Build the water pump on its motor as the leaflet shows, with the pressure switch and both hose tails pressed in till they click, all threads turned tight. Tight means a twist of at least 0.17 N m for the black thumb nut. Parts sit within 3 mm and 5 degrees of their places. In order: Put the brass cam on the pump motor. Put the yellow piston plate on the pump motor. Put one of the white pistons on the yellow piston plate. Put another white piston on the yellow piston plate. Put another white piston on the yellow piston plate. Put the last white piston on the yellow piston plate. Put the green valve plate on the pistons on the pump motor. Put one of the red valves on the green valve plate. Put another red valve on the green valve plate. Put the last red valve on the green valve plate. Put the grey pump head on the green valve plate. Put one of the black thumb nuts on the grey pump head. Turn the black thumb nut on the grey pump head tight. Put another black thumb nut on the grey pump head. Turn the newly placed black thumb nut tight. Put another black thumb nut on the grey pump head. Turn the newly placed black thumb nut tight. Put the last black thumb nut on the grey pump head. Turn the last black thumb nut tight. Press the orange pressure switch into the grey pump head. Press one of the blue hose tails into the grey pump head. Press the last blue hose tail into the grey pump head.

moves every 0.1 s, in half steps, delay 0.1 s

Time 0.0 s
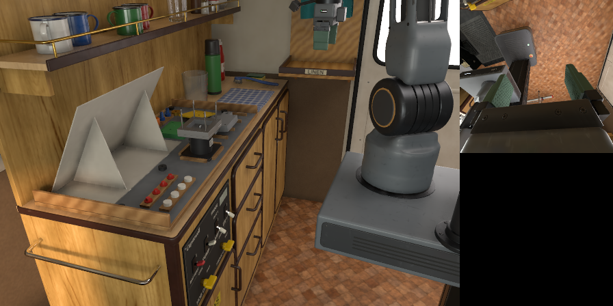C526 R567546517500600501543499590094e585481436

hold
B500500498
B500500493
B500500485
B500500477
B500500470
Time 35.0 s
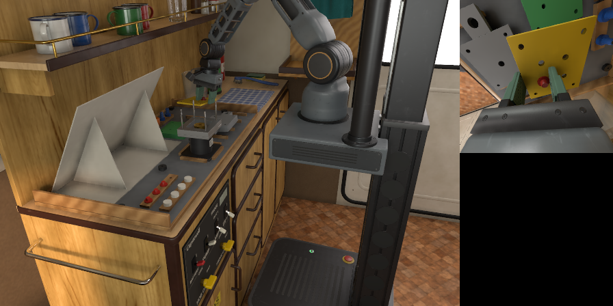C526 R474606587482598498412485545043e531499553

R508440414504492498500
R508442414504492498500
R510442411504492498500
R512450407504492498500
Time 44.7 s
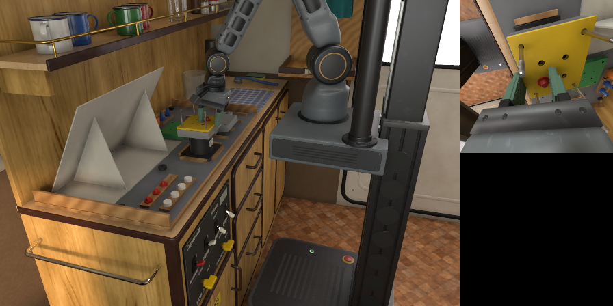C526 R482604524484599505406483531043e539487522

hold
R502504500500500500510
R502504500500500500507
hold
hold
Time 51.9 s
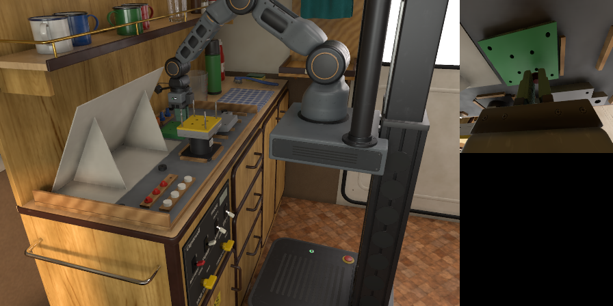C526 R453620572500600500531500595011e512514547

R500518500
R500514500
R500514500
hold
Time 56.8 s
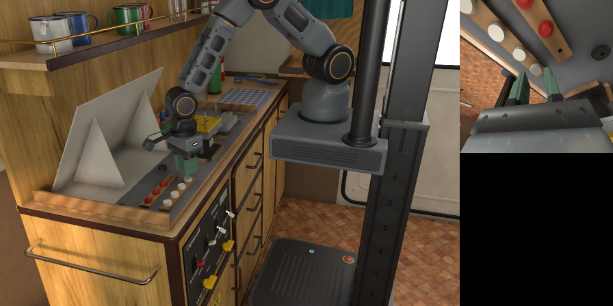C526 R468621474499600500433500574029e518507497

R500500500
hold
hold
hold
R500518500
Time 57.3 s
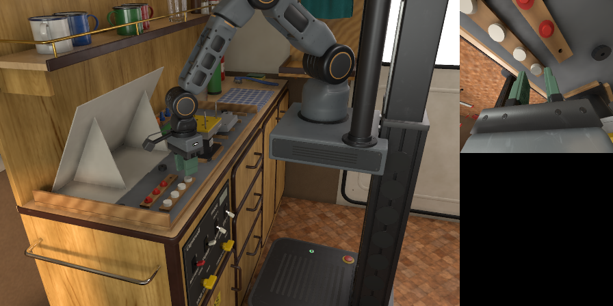C526 R468621474499600500433500574029e518507497

R500536502
R500536502
R500526500
hold
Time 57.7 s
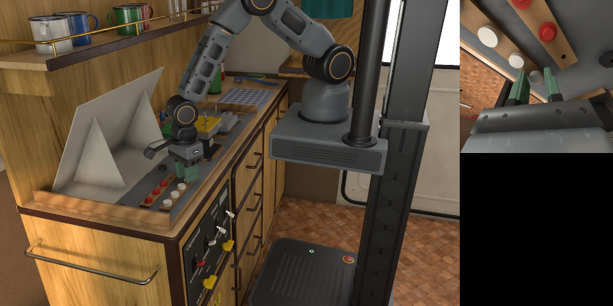C526 R468627474500600500433500574029e516510496

R500504500
R500500500
hold
R500500500500500500489
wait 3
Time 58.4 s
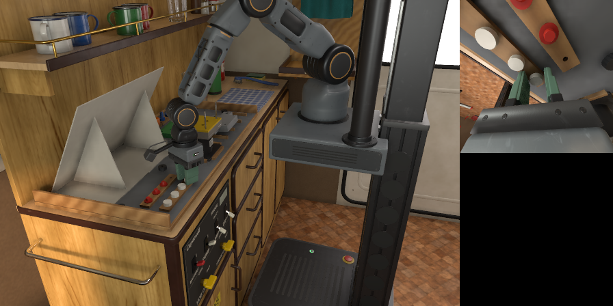C526 R468628474499600500433500574026e515511496

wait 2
R500498500500500500496
R500488500
R500476504500502500500
R501458520500512500500
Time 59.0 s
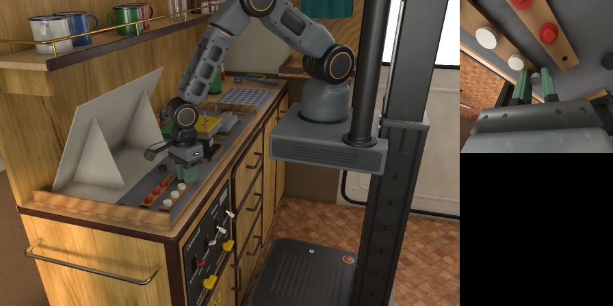C526 R468627474499600500433500574021e515510496

R502442538500526500500
R503432560500540500500
R503432574500550500500
R504434584500556500500
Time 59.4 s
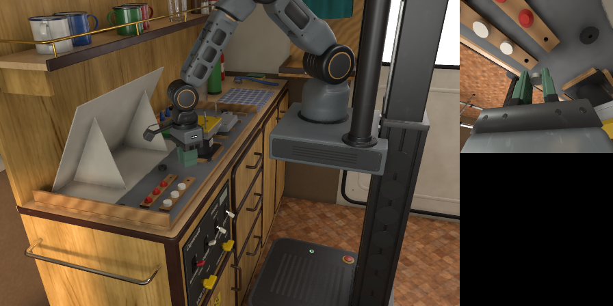C526 R468616482499600500447500585021e521502502

R502438586500558500500
R502446592500562498500
R504456596502566498500
R505470600502568500500
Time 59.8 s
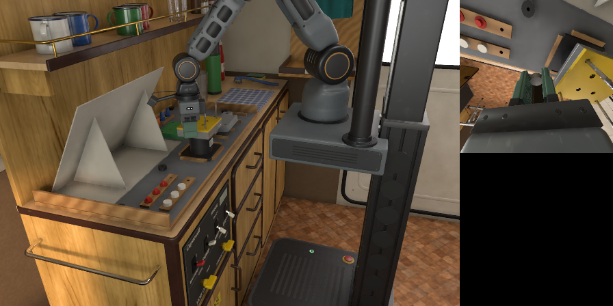C526 R469602500499600499488501599021e529493513

R505480600502566500500
R502488590500560500500
R501494576500552500500
R503498556502538500500
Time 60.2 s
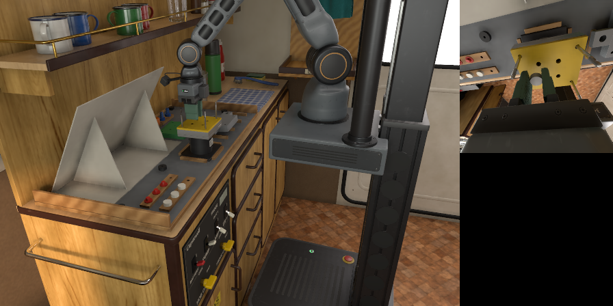C526 R471597521499600499536501593021e533490522

R502498538502524500500
R501498520500512500500
R500500506500504500500
hold
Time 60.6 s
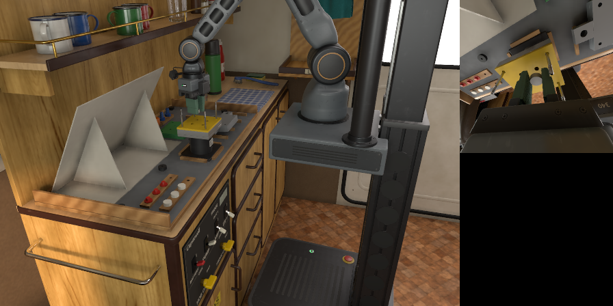C526 R471597530499600500554501584021e533490525

hold
hold
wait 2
R500514500
R502528500
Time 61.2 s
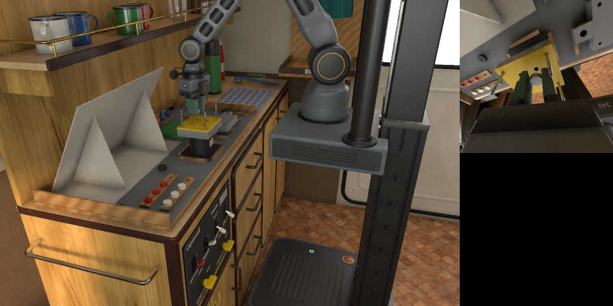C526 R471597530499600500554500584021e533490525

R502528500
R500520500
R500514500
R500512500
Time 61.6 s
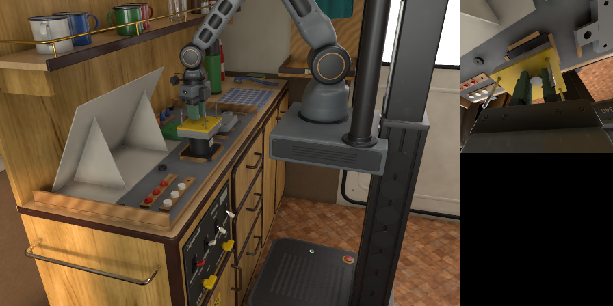C526 R471602530499600500554500584021e530492525

hold
hold
R500502500500500500510
R500502500500500500508
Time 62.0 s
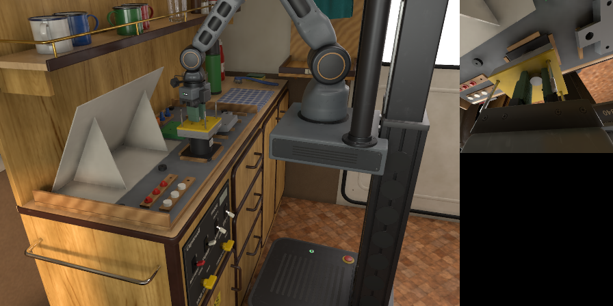C526 R471604530499600500554500584021e529492526

hold
hold
hold
hold
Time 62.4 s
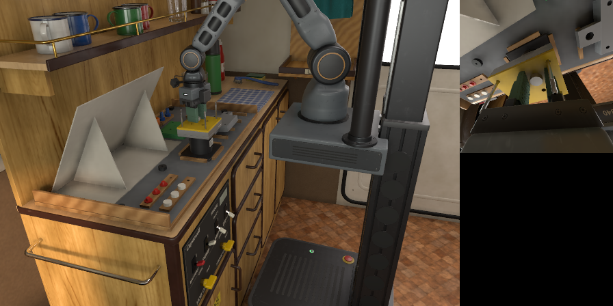C526 R471604530499600500554500584029e529492526

R500498500
R500486500
R500472498500498500500
R501468484500488500500
R501472468500474500500
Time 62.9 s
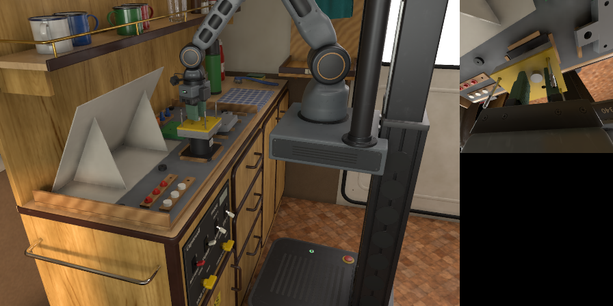C526 R471601530499600500554500584029e531491525

R500480448500460500500
R499488434500448500500
R498498418500438500500
R498506406500434500500
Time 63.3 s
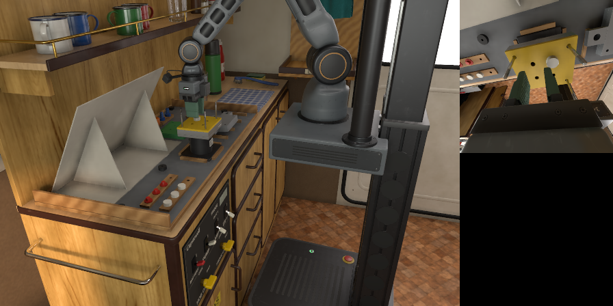C526 R471596520499600500529500596029e534490521

R495518402500438498500
R494530406500444498500
R490542410498450500500
R488550410498456500500
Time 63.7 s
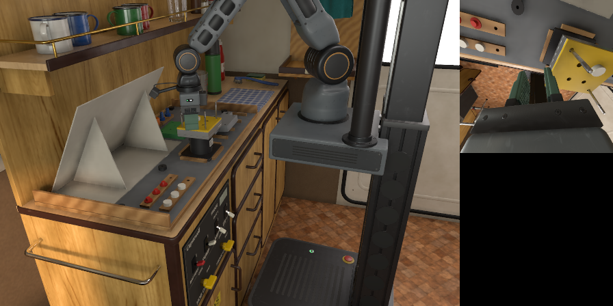C526 R470600499500600501483499599029e530492513

R488552410498460500500
R488554412498462500500
R488554414498462502500
R488552416500464502500
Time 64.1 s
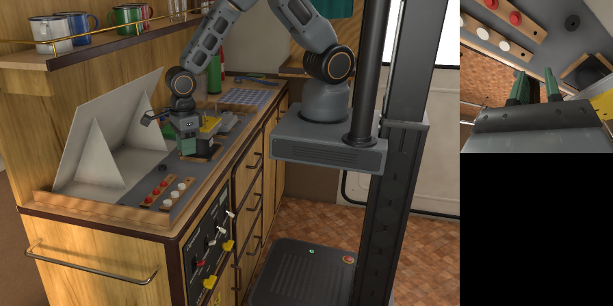C526 R467611480500600500453500588029e522501502

R489542430500470500500
R492532450498478500500
R495516476498488500500
hold
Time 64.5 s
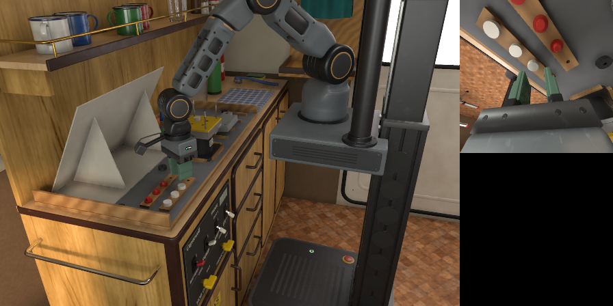C526 R465620465500600500434500575029e517510493

R500500500
hold
hold
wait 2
R500518500
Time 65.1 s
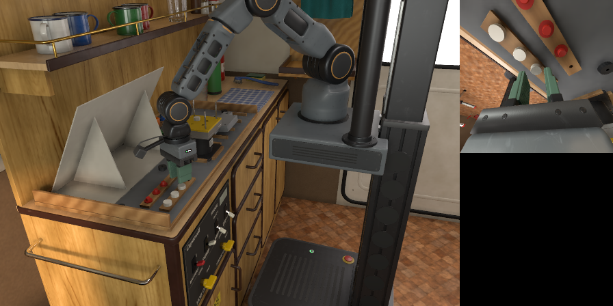C526 R465621464500600500433500574029e517511492

R500534500
R500536500
R500526500
R502514500
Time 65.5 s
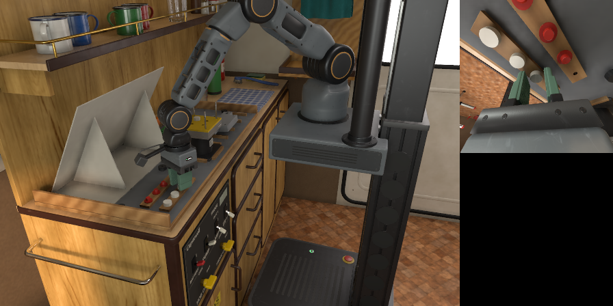C526 R465627464500600500433500574029e515514491

hold
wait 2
R500498500500500500489
hold
hold
